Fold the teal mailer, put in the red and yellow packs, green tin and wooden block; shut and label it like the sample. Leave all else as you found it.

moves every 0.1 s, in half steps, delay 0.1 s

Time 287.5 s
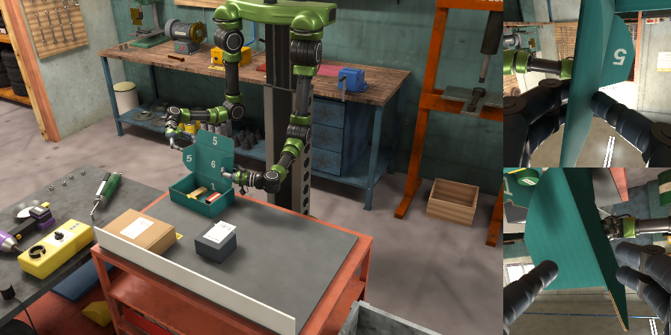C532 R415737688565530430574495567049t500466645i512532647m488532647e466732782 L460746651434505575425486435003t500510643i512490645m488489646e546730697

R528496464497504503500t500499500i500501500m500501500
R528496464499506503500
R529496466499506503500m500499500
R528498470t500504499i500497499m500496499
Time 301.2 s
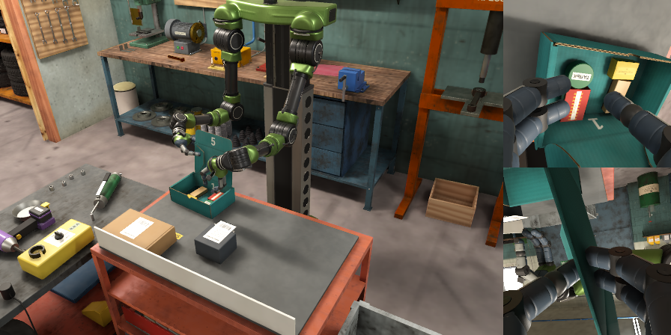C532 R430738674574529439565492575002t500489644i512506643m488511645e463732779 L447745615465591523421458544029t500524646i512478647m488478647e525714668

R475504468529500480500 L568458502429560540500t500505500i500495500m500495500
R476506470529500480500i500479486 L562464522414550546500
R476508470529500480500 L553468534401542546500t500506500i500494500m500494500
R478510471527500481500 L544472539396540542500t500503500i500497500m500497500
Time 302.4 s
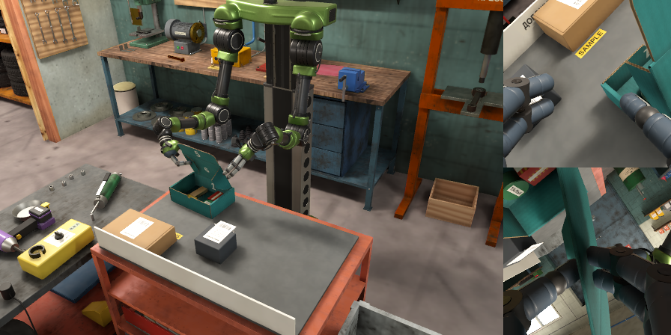C532 R421740662582528450557449564002t500489644i512507643m488510645e446728762 L464731620428557461487545589056t500537646i512464647m488464647e543729694

L498492528426548478500
Rt500519491i500478486m500480489 L497494530430550472500
L495492531431550469500
L495492531433550467500t500504500i500496500m500496500
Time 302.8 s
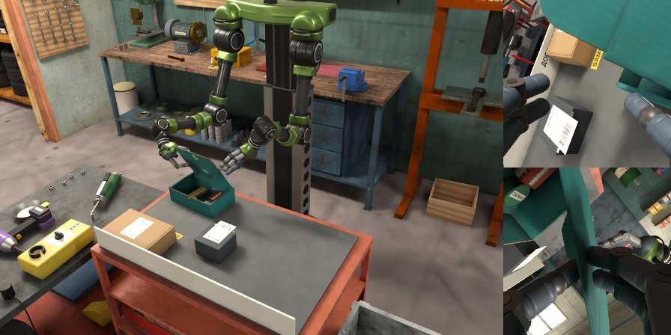C532 R419741660583527451555443561002t500489644i512507643m488510645e443727759 L464730624423549458515576563063t500541646i512461647m488461647e545731700

R501502502 L491492532438550465500
L489494531444548463500
L487494531448548462500
L487494531450548461500t500503500i500496500m500496500
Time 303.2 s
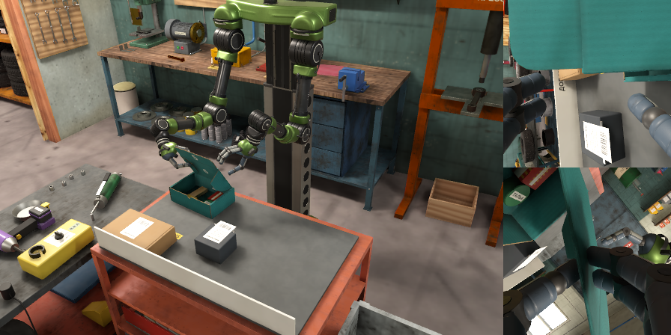C532 R419741660583527451555443561002t500489644i512507643m488509645e443727759 L463729629421550463543587526070t500544646i512457647m488457647e544731703

L479492540445558452500t500503500
L472492551441566445500t500504500i500496500m500496500
L462494558441570439500t500504500i500496500m500496500
L455494563445570438500t500504500i500496500m500496500
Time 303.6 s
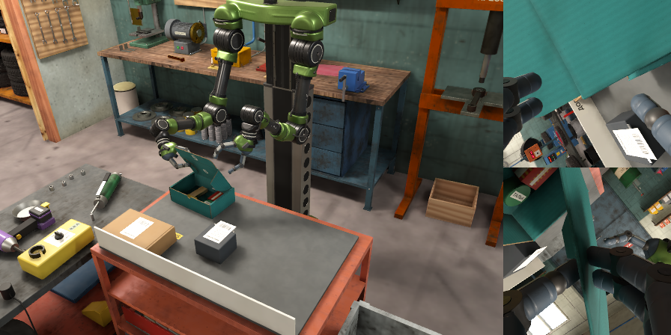C532 R419741660583527451555443561002t500489644i512507643m488509645e443727759 L460729634425559470564575484076t500547646i512454647m488454647e542731704

L449496564440568444500t500505500i500495500m500495500
L447500565434570452500i500496500m500496500
L445504564423574464500t500506500i500494500m500494500
L442506561415578470500i500496500
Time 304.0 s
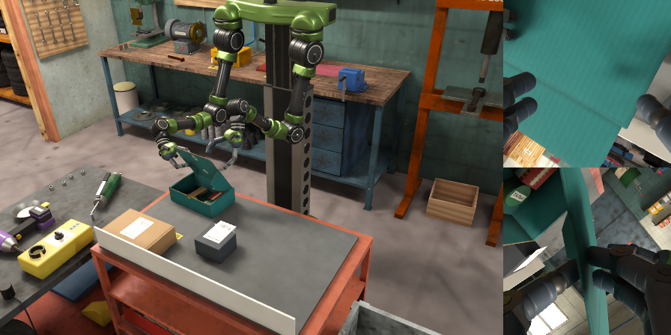C532 R419741660583527451555443561002t500489644i512507643m488509645e443727759 L452728644435572476568540438086t500552646i512449647m488449647e537730705

L439508559408578475500t500506500i500494500m500494500
L436508556404578474500
L433510553403578472500t500506500i500494500m500494500
L430512550402576468500
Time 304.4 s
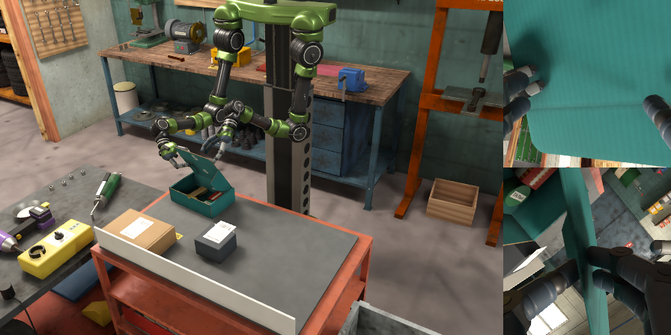C532 R419741660583527451555443561002t500489644i512507643m488509645e443727759 L442730653436570468537492407097t500558646i512444647m488443647e544732712

L426514545401574466500t500506500i500494500m500494500
Ri500477485m500480490 L425514541401572465500i500495500
L423516535400570463500t500506500i500494500m500494500
L426516530406564463500
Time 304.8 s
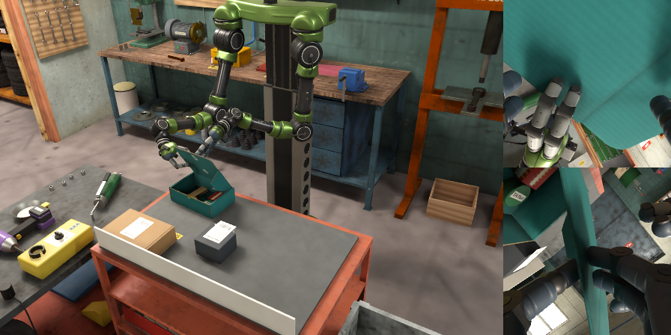C532 R419741660583527451555443561002t500489644i512507643m488509645e443726759 L431731660433563459493440420110t500564646i512437647m488437647e550732715

L445514520430546472500
hold
hold
hold
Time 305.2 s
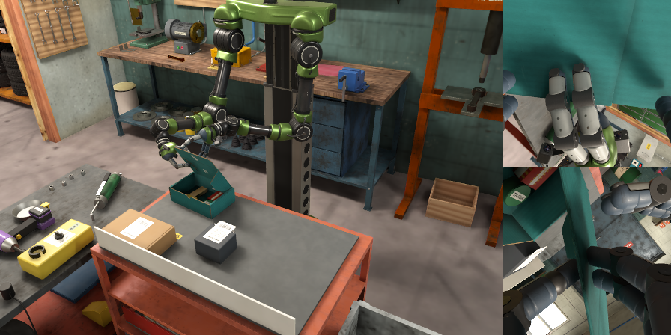C532 R419741660583527451555443561002t500489644i512507643m488509645e443726759 L421734664431556453462418458118t500568646i512433647m488433647e549732715

hold
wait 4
L502498499
hold
hold
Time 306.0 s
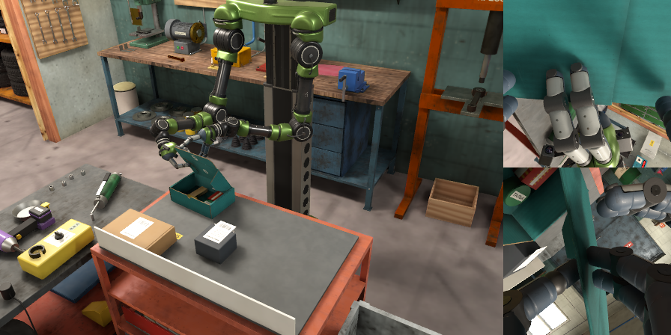C532 R419741660583527451555443561002t500489644i512507643m488509645e443726759 L421734664431555453461417460118t500568646i512433647m488433647e549732715

hold
R497506499505500496500 L492510482506500494500i500499500
R496508495510500493500 L482520464513500488500t500498500i500502500m500502500
R493510492512500492500 L477524455523498480500t500495501i500504501m500504501
R494510494512498492500 L480524456528498476500t500487503i500510502m500510502
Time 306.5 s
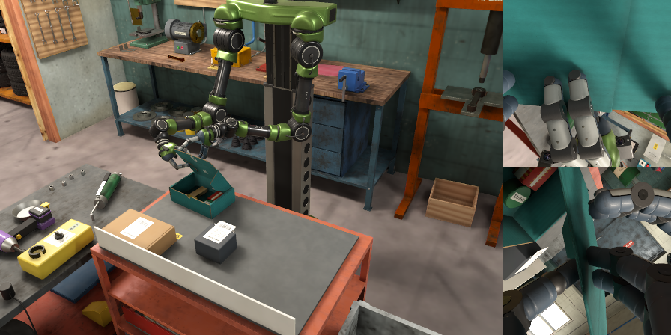C532 R419742659583527452554440559002t500488644i512506643m488509645e442726758 L419735660433559455458420457117t500568646i512434647m488434647e547732714

R496506495508498493500m500482491 L485524465533498471500t500476503i500519503m500518503
R499504498506498494500t500522489m500484491 L488526470535498470500t500465501i500529503m500526502
R502500499505500496500t500525488i500480486m500487493 L493526479531498471500t500466499i500531502m500523500
R502498499505500496500t500525488i500482487m500490494 L496526487526500475500t500470496i500531500m500519498
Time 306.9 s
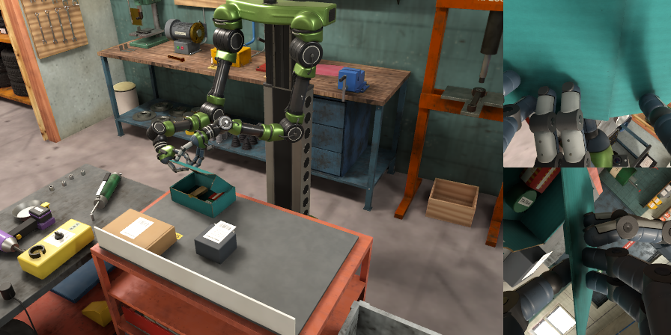C532 R417744658584526453551435556002t500484645i512503641m488503643e440725756 L416738655443575466449436443086t500550648i512440648m488453650e538731711

L498526492521500479500t500477495i500529498m500516497
R503494501503498497500 L498526494519500481500t500482496i500524498m500514497
R503494501503498495500t500527487m500492495 L500528494517500482500t500491498i500516499m500507498
R502496499 L500528494517500482500t500501500i500507500m500500499
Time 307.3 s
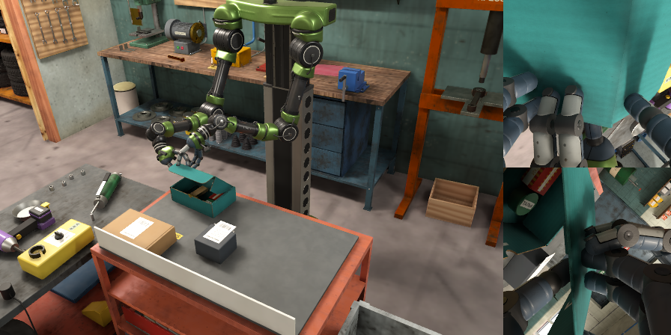C532 R417745657585527454550432553002t500484645i512502641m488503643e439724755 L416741655452584476443449436068t500540646i512452647m488459648e531729707

R502494499501498496500 L500530494517500482500t500512500i500496500m500490499
R502492499501498497500 L501528496519500481500t500507500i500501500m500495499
R502490499501498497500t500531482i500489495m500489494 L501528497517500482500t500510500i500496500m500492498
R502490499501498497500 L504526499517500482500t500505500i500498500m500498499
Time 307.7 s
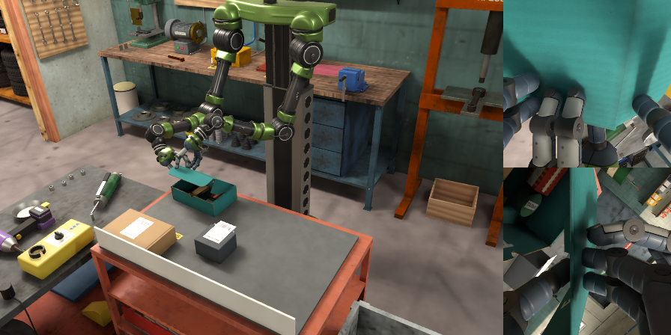C532 R417746657585526455549430552002t500483646i512503641m488502642e438724754 L415743654460590484439460432078t500548645i512453646m488452647e526727705

R501490497501500496500 L504526499515502482500t500505501i500497501m500499500
R501490497501500496500 L504526501515500482500m500501500
R499490496501500496500 L504526501515500482500t500501501
R499490496503498495500 L505526503517500482500m500501500
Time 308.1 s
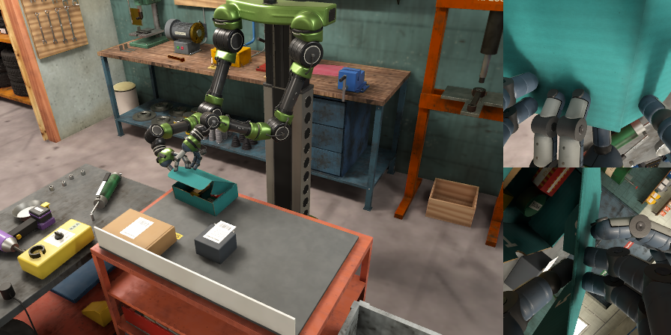C532 R416747657586525455547427550002t500483645i512504642m488501641e438723753 L415744654467594491435471430085t500553645i512451646m488451647e522726703

R496494493506500494500 L505526503529500474500t500496500i500502500m500502500
R494500487512500490500 L505528503543500463500t500491500i500506500m500504500
R488512481523500480500 L500536494553500456500t500490501
R482524476531500473500t500530483i500484492m500491495 L494542489555500455500
